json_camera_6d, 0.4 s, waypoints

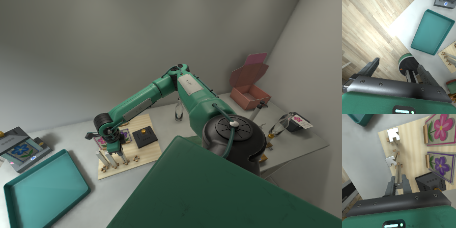R -256 189 640, 0 71 70, -27 -68 69, 18. L -658 259 99, 0 71 70, 55 -59 60, 110. Base. Head -57 44. Camera 718, 0 -71 -70
{"right": {"position": [-0.256, 0.189, 0.640], "rotation": [-0.963, 0.187, -0.192, -0.268, -0.677, 0.686], "gripper": 0.018}, "left": {"position": [-0.658, 0.259, 0.099], "rotation": [-0.838, -0.383, 0.389, 0.546, -0.588, 0.597], "gripper": 0.110}, "base": [0.000, 0.000, 0.000], "head": [-0.993, 0.775]}

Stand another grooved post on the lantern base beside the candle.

{"right": {"position": [-0.256, 0.170, 0.621], "rotation": [-0.963, 0.186, -0.193, -0.268, -0.677, 0.686], "gripper": 0.000}, "left": {"position": [-0.658, 0.259, 0.099], "rotation": [-0.838, -0.383, 0.389, 0.546, -0.587, 0.598], "gripper": 0.110}, "base": [0.000, 0.000, 0.000], "head": [-0.993, 0.775]}
